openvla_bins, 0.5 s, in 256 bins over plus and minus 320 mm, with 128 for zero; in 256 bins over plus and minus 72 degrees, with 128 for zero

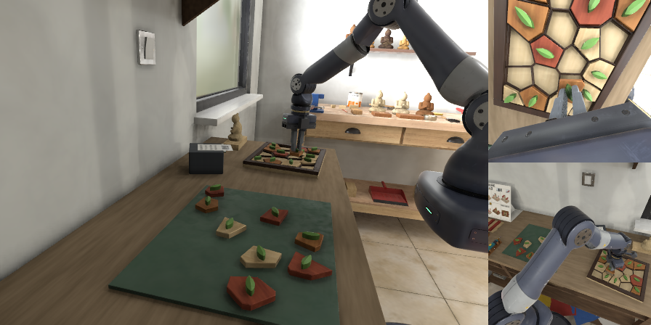R 189 -55 1109, -5 95 30, 95 -4 30, 12. Base. Camera 344, 5 -95 -30

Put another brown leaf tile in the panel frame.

127 136 130 128 127 128 0 128 128 128
